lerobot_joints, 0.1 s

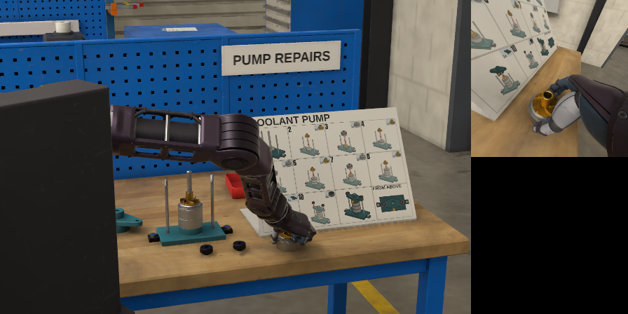R joints 95 132 -137 78 19 -23 144, 2 -713 23, 43 -25 -87, -51 -86 0, 60, tips 13 3 104, 20 77 106, 5 75 105, -9 34 55, -18 33 50. Torso joints 676. Base. Camera -1015 493 712, 67 -68 -30, -71 -70 0
{"j1.pos": 95.0, "j2.pos": 132.0, "j3.pos": -137.4, "j4.pos": 78.3, "j5.pos": 18.8, "j6.pos": -23.2, "j7.pos": 144.1, "grip.pos": 75, "thumb_x.pos": 13.0, "thumb_y.pos": 3.3, "thumb_z.pos": 104.4, "index_x.pos": 20.1, "index_y.pos": 77.3, "index_z.pos": 105.8, "middle_x.pos": 4.9, "middle_y.pos": 74.9, "middle_z.pos": 105.4, "ring_x.pos": -8.5, "ring_y.pos": 33.8, "ring_z.pos": 55.4, "little_x.pos": -17.7, "little_y.pos": 33.3, "little_z.pos": 49.5, "t1.pos": 676.5, "forward.pos": 0.0, "left.pos": 0.0, "turn_left.pos": 0.0}

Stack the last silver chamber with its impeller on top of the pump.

{"j1.pos": 95.3, "j2.pos": 131.6, "j3.pos": -137.9, "j4.pos": 77.7, "j5.pos": 18.6, "j6.pos": -23.1, "j7.pos": 144.5, "grip.pos": 66, "thumb_x.pos": 13.0, "thumb_y.pos": 6.3, "thumb_z.pos": 104.4, "index_x.pos": 20.1, "index_y.pos": 74.5, "index_z.pos": 105.8, "middle_x.pos": 4.9, "middle_y.pos": 69.8, "middle_z.pos": 105.4, "ring_x.pos": -8.5, "ring_y.pos": 33.8, "ring_z.pos": 55.9, "little_x.pos": -17.5, "little_y.pos": 33.3, "little_z.pos": 49.7, "t1.pos": 676.8, "forward.pos": 0.0, "left.pos": 0.1, "turn_left.pos": 0.0}
